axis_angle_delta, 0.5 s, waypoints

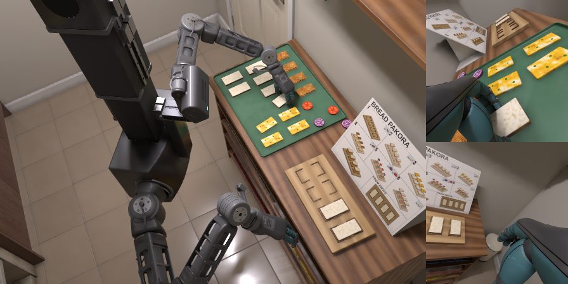R 451 -251 1134, 0 0 -100, 100 0 0, 96, tips 15 -12 123, 21 106 124, 4 106 125, -13 107 122. L 383 501 819, 0 0 -100, -76 65 0, 47, tips 15 -15 124, 23 -77 125, 6 -77 125, -10 -40 66. Base. Camera 541 -691 2404, -23 49 -84, 97 21 -14

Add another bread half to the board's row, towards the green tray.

right position: 0.0 0.0 0.0
left position: 0.4 -0.7 1.6; rotation: -0.81 -0.53 -0.24 0.5; gripper: 2.7; thumb: 0.1 -1.2 -0.2; index: 0.0 0.7 -0.1; middle: 0.0 0.7 -0.1; ring: 0.0 0.0 -0.5
